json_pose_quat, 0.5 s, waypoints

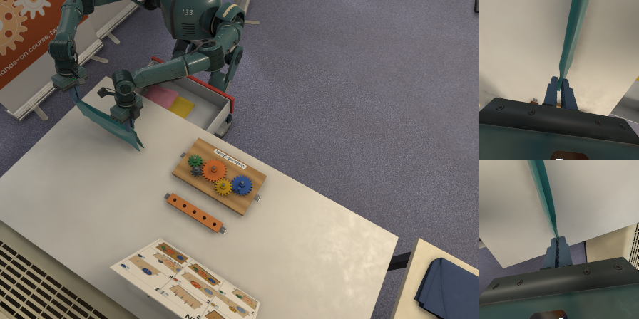R 640 -96 965, 25 1 -97, 97 2 25, 3. L 629 154 965, 25 0 -97, -97 -3 -25, 9. Base. Camera 947 763 1955, -39 -18 -90, -53 85 6
{"right": {"position": [0.640, -0.096, 0.965], "rotation": [0.085, 0.693, 0.710, 0.090], "gripper": 0.003}, "left": {"position": [0.629, 0.154, 0.965], "rotation": [0.087, -0.712, 0.691, -0.090], "gripper": 0.009}, "base": [0.000, 0.000, 0.000]}

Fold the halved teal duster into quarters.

{"right": {"position": [0.637, -0.097, 0.955], "rotation": [0.109, 0.690, 0.706, 0.118], "gripper": 0.005}, "left": {"position": [0.627, 0.154, 0.956], "rotation": [0.112, -0.708, 0.688, -0.115], "gripper": 0.006}}
